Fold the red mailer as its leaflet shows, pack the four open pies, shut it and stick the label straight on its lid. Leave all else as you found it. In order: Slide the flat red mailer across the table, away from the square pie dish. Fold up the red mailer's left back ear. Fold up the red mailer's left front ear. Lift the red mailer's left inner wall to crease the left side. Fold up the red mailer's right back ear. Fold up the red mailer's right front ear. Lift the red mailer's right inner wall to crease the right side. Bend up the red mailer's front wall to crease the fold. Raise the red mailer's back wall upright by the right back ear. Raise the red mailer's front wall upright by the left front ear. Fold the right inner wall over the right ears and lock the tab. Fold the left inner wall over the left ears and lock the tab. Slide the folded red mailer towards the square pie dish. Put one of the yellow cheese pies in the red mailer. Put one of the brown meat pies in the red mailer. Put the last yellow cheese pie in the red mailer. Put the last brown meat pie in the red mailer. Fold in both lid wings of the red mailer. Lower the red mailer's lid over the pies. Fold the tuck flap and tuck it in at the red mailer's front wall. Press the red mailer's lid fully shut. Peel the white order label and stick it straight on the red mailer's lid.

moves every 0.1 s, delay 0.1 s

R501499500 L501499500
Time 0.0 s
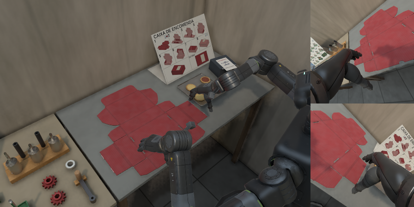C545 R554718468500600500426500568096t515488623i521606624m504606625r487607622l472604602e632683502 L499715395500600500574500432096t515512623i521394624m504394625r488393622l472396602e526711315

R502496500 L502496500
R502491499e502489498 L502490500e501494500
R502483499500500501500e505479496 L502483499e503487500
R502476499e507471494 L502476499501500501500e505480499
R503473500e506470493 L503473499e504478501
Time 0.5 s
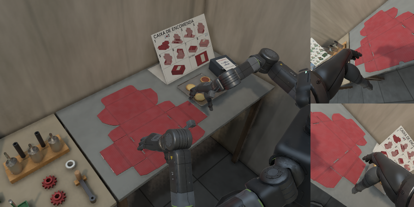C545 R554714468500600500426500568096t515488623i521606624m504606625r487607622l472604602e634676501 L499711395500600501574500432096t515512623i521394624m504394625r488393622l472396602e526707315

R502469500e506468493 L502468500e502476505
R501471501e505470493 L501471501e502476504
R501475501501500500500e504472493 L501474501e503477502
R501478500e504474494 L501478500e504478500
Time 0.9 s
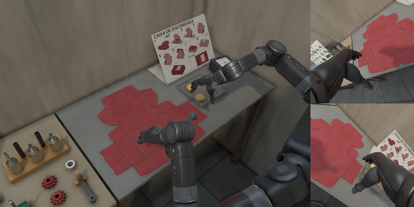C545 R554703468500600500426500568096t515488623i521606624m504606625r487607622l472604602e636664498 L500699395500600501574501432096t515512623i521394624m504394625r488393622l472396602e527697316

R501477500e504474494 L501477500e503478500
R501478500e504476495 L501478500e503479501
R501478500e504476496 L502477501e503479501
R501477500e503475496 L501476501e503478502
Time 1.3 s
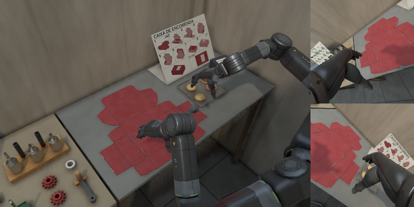C545 R554694468500600501426499568096t515488623i521606624m504606625r487607622l472604602e638654496 L500691395500600501574501432096t515512623i521394624m504394625r488393622l472396602e529689317

R501476501e503474496 L501476500e503476501
R502477501e503475496 L501477500e503477500
R502477500499500500500e503475496 L502476500e502477501
R501478500e502477497 L502478501499500500500e502479502
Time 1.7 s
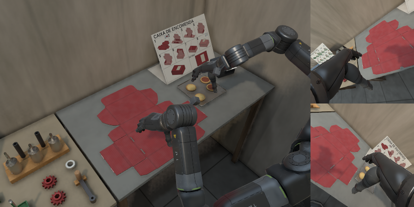C545 R554685468500600501426499568096t515488623i521606624m504606625r487607622l472604602e639644495 L500682395500600501574501432096t515512623i521394624m504394625r488393622l472396602e530680317

R501479501e501476497 L501479501e502479501
R501482501e501477497 L501482501e503479499
R501486500e501481498 L501486500e503484498
hold
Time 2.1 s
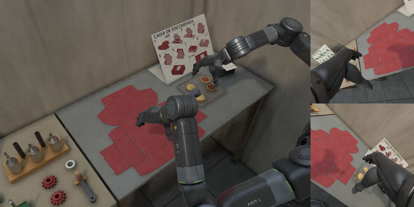C545 R554678468500600500426500568096t515488623i521606624m504606625r487607622l472604602e640635494 L499675396500600500574500432096t515512623i521394624m504394625r488393622l472396602e530672317

hold
hold
hold
hold
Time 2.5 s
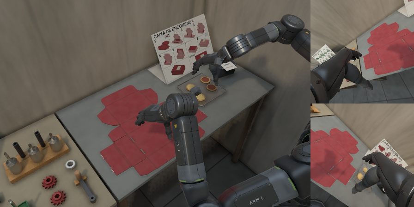C545 R554677468500600500426500568096t515488623i521606624m504606625r487607622l472604602e640635494 L499674395500600500574500432096t515512623i521394624m504394625r488393622l472396602e531672317

L502497500
B500501500
B501507498
B502516495
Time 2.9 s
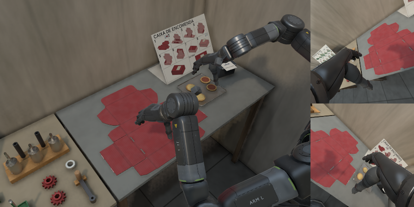C545 R554677468500600500427500568096t515488623i521606624m504606625r487607622l472604602e639634493 L499673395500600500573500432096t515512623i521394624m504394625r488393622l472396602e530672317

B503526491
B504535488
B505542486
B506548485
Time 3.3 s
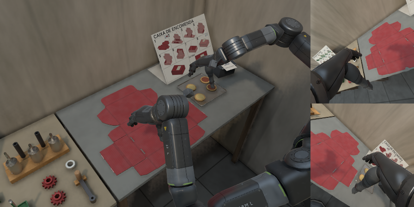C545 R546677462500600500429500570096t515488623i521606624m504606625r487607622l472604602e632634484 L489673391500600500571500430096t515512623i521394624m504394625r488393622l472396602e517672311

B507553483
B507557481
B507558481
B507556482
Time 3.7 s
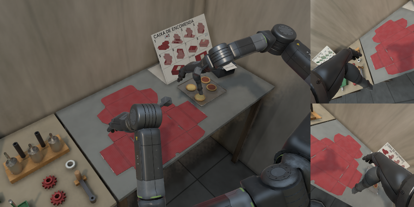C545 R531677452500600500433500574096t515488623i521606624m504606625r487607622l472604602e619634470 L471674384500600500567500426096t515512623i521394624m504394625r488393622l472396602e495672303

B507556482
B507552483
B506548484
B505542486
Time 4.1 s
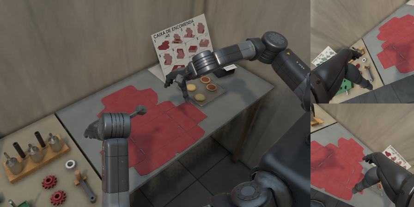C545 R517677443500600500437500577096t515488623i521606624m504606625r487607622l472604602e607634457 L454674378500600500564500423096t515512623i521394624m504394625r488393622l472396602e474672297

B504534489
B503526491
B502516494
B501508497
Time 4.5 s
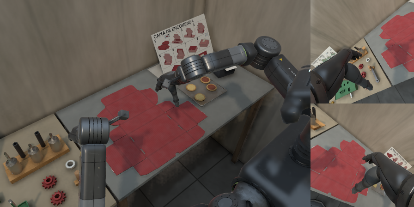C545 R510677438500600500439500579096t515488623i521606624m504606625r487607622l472604602e600634450 L445674376500600500561500421096t515512623i521394624m504394625r488393622l472396602e463672294

hold
hold
hold
hold
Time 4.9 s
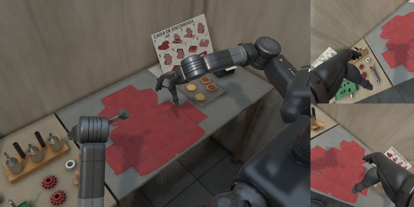C545 R511677439500600500439500579096t515488623i521606624m504606625r487607622l472604602e600634450 L445673376500600500561500421096t515512623i521394624m504394625r488393622l472396602e462672294

hold
hold
hold
hold
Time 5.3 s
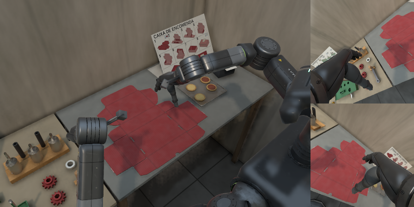C545 R510677438500600500439500579096t515488623i521606624m504606625r487607622l472604602e599634450 L444674376500600500561500421096t515512623i521394624m504394625r488393622l472396602e462672294

hold
R502499500
hold
R501499499
R501501497498500500500
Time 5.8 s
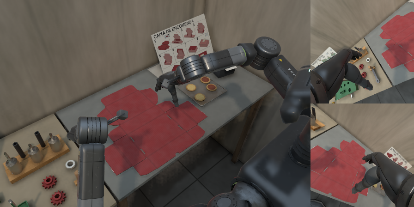C545 R510677439500600500439500579096t515488623i521606624m504606625r487607622l472604602e599634450 L445673376500600500561500421096t515512623i521394624m504394625r488393622l472396602e462672294

R501503494495499500500
R502506491492498500500
R502508488490498500500e502506502
R501509484487498500500e502506502
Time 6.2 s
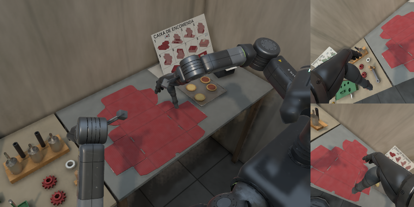C545 R510679436500600493438506578096t515488623i521606624m504606625r487607622l472604602e600637450 L445674376500600500561500421096t515512623i521394624m504394625r488393622l472396602e462672294

R501510480484498500500e501509502
R501510477482497501500e503511503
R501509473479497501500e503513503
R501507470476497502500e503515503
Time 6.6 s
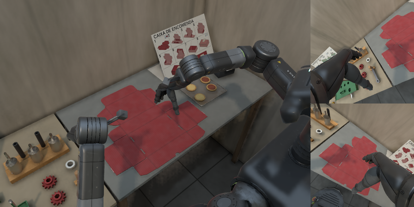C545 R510683427500596471435522573096t515488623i521606624m504606625r487607622l472604602e601640451 L445674376500600500561500421096t515512623i521394624m504394625r488393622l472396602e462671293

R500504468473498502500e505516504
R500499467471499503500e504516503
R499494466468500504500e505517503
R499489467466501504500e506520503
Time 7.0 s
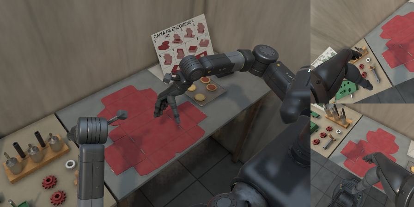C545 R509684413499579438432545558096t515488623i521606624m504606625r487607622l472604602e603647453 L445673376500600500561500421096t515512623i521394624m504394625r488393622l472396602e462671294

R498483470464502505500e507522503
R496476474462504505500e507524502
R494470481461506506500e509523502
R493464489460508506500e509523501
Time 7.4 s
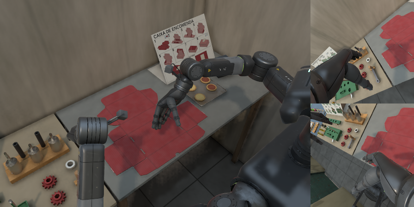C545 R507675400492540409430563534096t515488623i521606624m504606625r487607622l472604602e606655454 L445673376500600500561500421096t515512623i521394624m504394625r488393622l472396602e462671294

R492459497458510506500e510523501
R490454507458512506500e509522500
R488453518457515505500e510520500
R486454528457517503500e511516500
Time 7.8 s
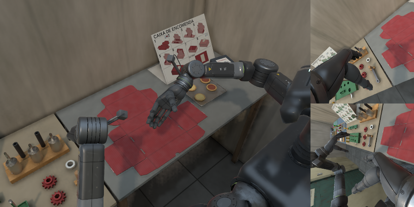C545 R502657400477484404427569506096t515488623i521606624m504606625r487607622l472604602e610664454 L445674376500600500561500421096t515512623i521394624m504394625r488393622l472396602e462672294

R485456537456520502500e510513500
R484461545457521499500e509510500
R485469551457522496500e507508500
R485478556457523493500e505505500
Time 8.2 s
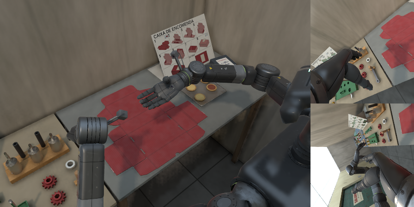C545 R495639416455436438425565486096t515488623i521606624m504606625r487607622l472604602e613668454 L445673376500600500561500421096t515512623i521394624m504394625r488393622l472396602e462672294

R486491558458524489500e505503500
R488505560459525485500
R492519560459524482500
R499530561460525480500e504500501
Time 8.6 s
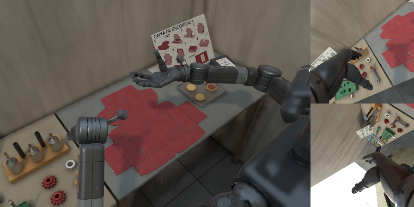C545 R488637442433426498429565473096t515488623i521606624m504606625r487607622l472604602e615668454 L445673376500600500561500421096t515512623i521394624m504394625r488393622l472396602e462671293

R507539563460525479500e505501501
R517547565459527478500e507502501
R528551566459528480500e508504500
R540554566458531481500e509506500
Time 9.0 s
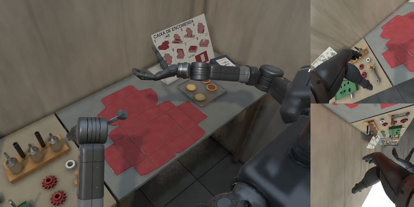C545 R491654470426462556436566460096t515488623i521606624m504606625r487607622l472604602e618669454 L445673376500600500561500421096t515512623i521394624m504394625r488393622l472396602e462672294

R550554563459532483500e510508499
R560555558459535485500e511509499
R566552550461536488500e511509499
R570550541462537489500e511511498
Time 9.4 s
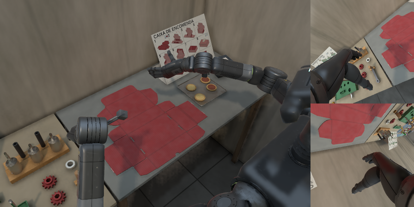C545 R512678495458518589430556455096t515488623i521606624m504606625r487607622l472604602e623672454 L445673376500600500561500421096t515512623i521394624m504394625r488393622l472396602e462671293

R571546531463537491500e510512497
R570544520464537492500e508513496
R565541509465536493500e506514496
R556537500466535495500e502516495
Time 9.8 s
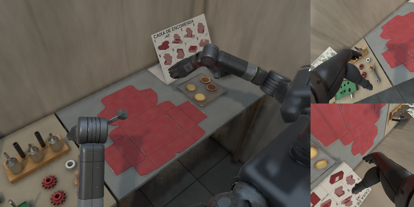C545 R541699506505564576416545468096t515488623i521606624m504606625r487607622l472604602e627677453 L445673376500600500561500421096t515512623i521394624m504394625r488393622l472396602e462671293

R544533493469532497500e497519493
R529529488473527499500e493520491
R516526486478522501500e490520491
R507523487482518502500e489519491
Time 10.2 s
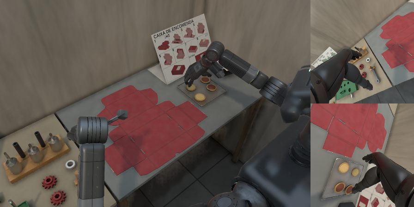C545 R558713501531588537408538487096t515488623i521606624m504606625r487607622l472604602e625685450 L445673376500600500561500421096t515512623i521394624m504394625r488393622l472396602e462671293

R501521488485515503500e488518490
R498519489488512503500e488517490
R497517489490510503500e490515490
R496515490491508503500e492513491
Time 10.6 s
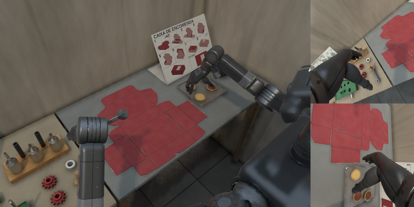C545 R558722496532594512406533499096t515488623i521606624m504606625r487607622l472604602e621692446 L445673376500600500561500421096t515512623i521394624m504394625r488393622l472396602e462672293

R497512492493507503500e493510493
R498510494495505502500e494508494
R499506495496504501500e496506496
R499503497
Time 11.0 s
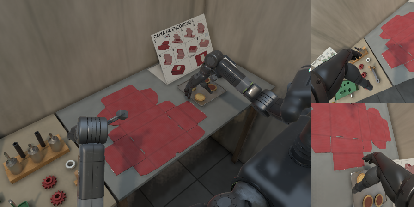C545 R556727492530596500405530504096t515488623i521606624m504606625r487607622l472604602e618695443 L445673376500600500561500421096t515512623i521394624m504394625r488393622l472396602e462671293

hold
hold
hold
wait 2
R502499499
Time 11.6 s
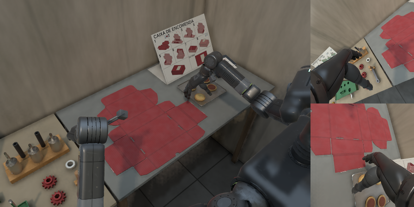C545 R556727492530595499405530505096t515488623i521606624m504606625r487607622l472604602e618696443 L445673376500600500561500421096t515512623i521394624m504394625r488393622l472396602e462672294

R503498499
hold
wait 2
Rt504502501i500502499
Rt531521502i501510496m500507499r500502499
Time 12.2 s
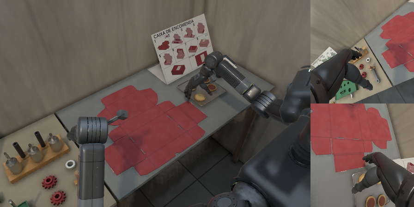C545 R556727492530595499405530505096t515488623i521606624m504606625r487607622l472604602e618696443 L445673376500600500561500421096t515512623i521394624m504394625r488393622l472396602e462672294

Rt555551491i503526485m500518496r499512496l498503498
Rt555579471i505533477m500532489r497520491l494509493
Rt522590454i505529477m500537480r496532480l490515487
Rt491570459m500524485r496525482l490518483
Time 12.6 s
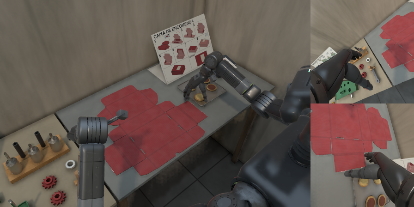C545 R556727492530595499405530505070t576547609i524631610m504631619r486622616l469608600e618696443 L445673376500600500561500421096t515512623i521394624m504394625r488393622l472396602e462672294

Ri501508491m501511491l493512488
Rt484515492m501506494r499507493
Rt491506498l499503496
Rt494503499m500504496 L501499500
